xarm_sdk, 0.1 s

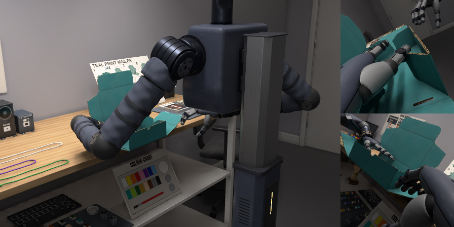R 307 -185 895, 35 54 -77, 65 45 61, 70, tips 15 4 124, 21 89 125, 4 89 125, -12 90 121, -27 92 108. L 453 79 870, -17 -47 -86, -11 88 -46, 48, tips 69 -88 86, 34 -145 94, 6 -157 98, -23 -148 93, -50 -127 77. Base. Camera -639 1066 1418, 62 -73 -28, -76 -65 -1
right.set_servo_cartesian([307.1, -185.4, 894.6, 141.4, -11.0, 133.8])
right.set_gripper_position(623)
right.move_thumb(14.9, 4.0, 124.3)
right.move_index(20.7, 89.4, 125.4)
right.move_middle(4.2, 89.4, 125.4)
right.move_ring(-12.4, 90.3, 121.3)
right.move_little(-27.4, 91.5, 108.4)
left.set_servo_cartesian([453.4, 78.6, 869.5, -152.1, -11.8, -179.0])
left.set_gripper_position(428)
left.move_thumb(69.1, -87.8, 86.5)
left.move_index(34.3, -145.5, 94.0)
left.move_middle(5.8, -156.7, 98.0)
left.move_ring(-22.8, -147.6, 93.4)
left.move_little(-50.3, -126.6, 77.3)
base.move(0.0, 0.0, 0.0)

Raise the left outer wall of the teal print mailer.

right.set_servo_cartesian([314.5, -167.5, 835.3, 133.2, -13.0, 121.1])
right.move_thumb(15.0, 4.3, 124.3)
right.move_index(20.7, 89.5, 125.3)
right.move_middle(4.2, 89.0, 124.9)
right.move_little(-27.4, 91.6, 108.7)
left.set_servo_cartesian([451.6, 81.3, 857.4, -152.2, -12.7, -179.4])
left.set_gripper_position(500)
left.move_thumb(73.6, -79.4, 91.5)
left.move_index(34.2, -146.0, 93.7)
left.move_middle(5.2, -156.8, 97.8)
left.move_ring(-22.8, -147.3, 93.9)
left.move_little(-50.0, -128.1, 73.7)
base.move(-0.1, 0.0, 0.0)
